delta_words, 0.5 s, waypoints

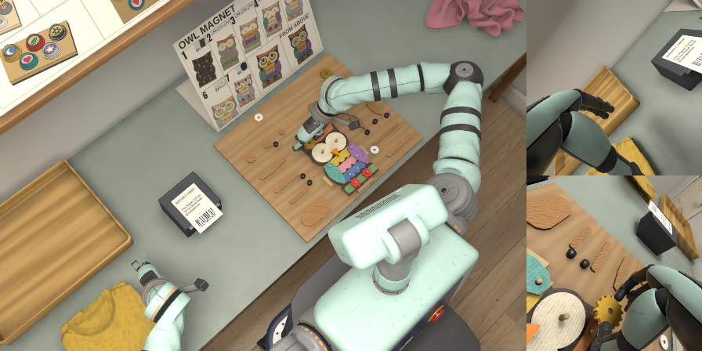R 150 1377 654, 10 99 8, -85 12 -52, 19, tips 14 16 91, 14 59 91, 6 37 55. L -210 1240 247, 1 100 0, 67 -1 -74, 81, tips 13 10 103, 18 -89 104, 3 -90 105. Base. Camera 1431, 2 93 38, 100 -2 0

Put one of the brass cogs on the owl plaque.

R right 40 down 6 near 14 ccw 1 tipright 1 close 3t500502499i500496499m500499501 L right 0 B500500500
